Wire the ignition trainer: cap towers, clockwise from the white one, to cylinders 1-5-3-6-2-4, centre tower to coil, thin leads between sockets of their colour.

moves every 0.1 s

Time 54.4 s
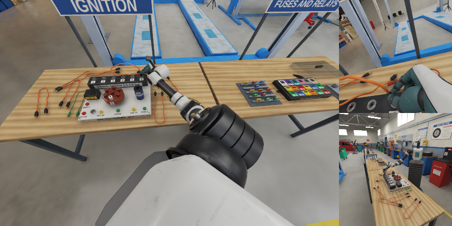C556 R452630426418557511513499599000t519541624i517557626m506544571r490540563l479540557e528612327 E448555

R495513497t498504499i500492498
R498500499495500497500t499501499i500497499
R497498500t500499500i500501500
R497497498t501498500i500504500
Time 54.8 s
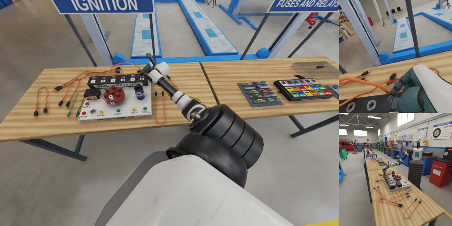C556 R454629424420559509514503599000t517539624i517556626m506544571r490540563l479540557e531611326 E448555

R495497498t501496500i500506500
R492497499t500486500i499513499m500500502r500500501l500500501
R492496500t498484500i498513499r500500502l500500502
R494496501t498489500i498508500
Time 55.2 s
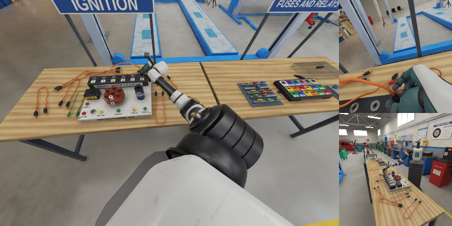C556 R452628424420559509513503599013t517528624i516568625m506544572r490540564l479540558e530611326 E448555

Rt498497500i499501500m500500502r500500502
Ri500497500l500499501
Ri500497500
hold
hold
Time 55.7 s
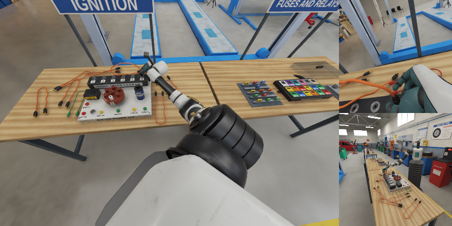C556 R451628425420559509513503599016t515525624i515568625m506544574r490540566l478539560e529610326 E448555

hold
hold
R500499499
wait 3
R502498496502500501500t500504500i500495500
R504498495504500502500
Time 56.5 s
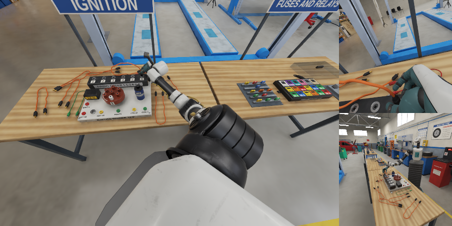C556 R451628424420559509513503599015t515526624i515567626m506544574r490540566l478539560e529611326 E448555

R503497495504500502500t500504500i500495500
Rt500504500i500494500
Rt499504500i500495500
R500499499t500504500i501494500
